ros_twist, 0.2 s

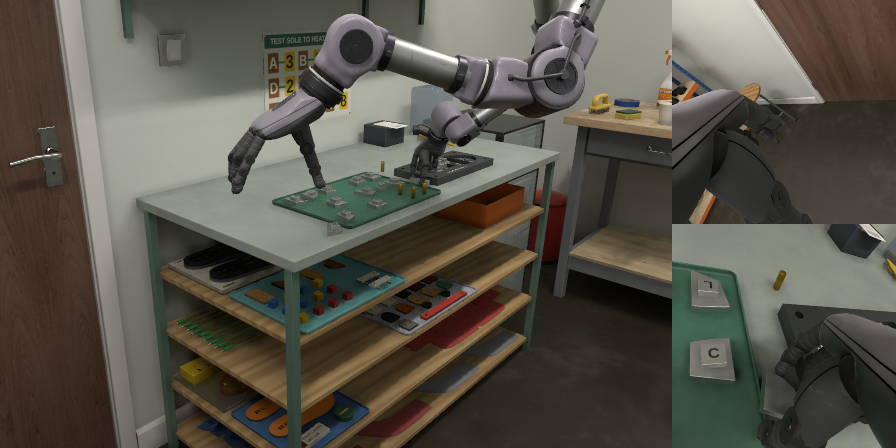R 212 -470 873, 14 12 -98, 12 -99 -11, 30, tips 15 15 124, 23 77 125, 5 43 74, -11 40 66, -27 37 60. L 593 425 1133, 0 0 -100, -100 0 0, 96, tips 15 12 123, 26 -105 124, 5 -106 125, -16 -106 122, -40 -102 103. Base. Camera 556 1290 1389, -5 -94 -35, -100 5 1

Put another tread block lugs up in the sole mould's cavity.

right_twist: {linear: {x: 0.000, y: 0.000, z: 0.000}, angular: {x: 0.00, y: 0.00, z: 0.00}}
right_gripper: {position: 0.023}
right_thumb: {thumb_x: 0.001, thumb_y: 0.024, thumb_z: 0.000}
right_index: {index_x: -0.005, index_y: -0.018, index_z: 0.000}
right_middle: {middle_x: 0.000, middle_y: 0.000, middle_z: 0.000}
right_ring: {ring_x: 0.000, ring_y: 0.000, ring_z: 0.000}
right_little: {little_x: 0.000, little_y: 0.000, little_z: 0.000}
left_twist: {linear: {x: 0.000, y: 0.000, z: 0.000}, angular: {x: 0.00, y: 0.00, z: 0.00}}
left_gripper: {position: 0.096}
left_thumb: {thumb_x: 0.000, thumb_y: 0.000, thumb_z: 0.000}
left_index: {index_x: 0.000, index_y: 0.000, index_z: 0.000}
left_middle: {middle_x: 0.000, middle_y: 0.000, middle_z: 0.000}
left_ring: {ring_x: 0.000, ring_y: 0.000, ring_z: 0.000}
left_little: {little_x: 0.000, little_y: 0.000, little_z: 0.000}
cmd_vel: {linear: {x: 0.000, y: 0.000}, angular: {z: 0.00}}
